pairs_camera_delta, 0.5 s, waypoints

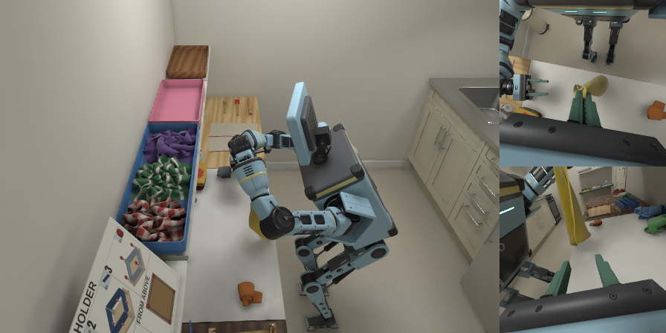R -22 52 1801, 23 83 -50, -97 15 -19, 46. L 28 35 1512, 29 52 80, 4 83 -56, 3. Base. Camera 1348, 2 -78 -62

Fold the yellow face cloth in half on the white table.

R: position x=+17 y=+13 z=-12 rotation rx=-1.4 ry=+4.3 rz=+3.8 | L: position x=+0 y=+0 z=+0 grip=+1 | base forward=+0 left=+0 turn_left=+0.0
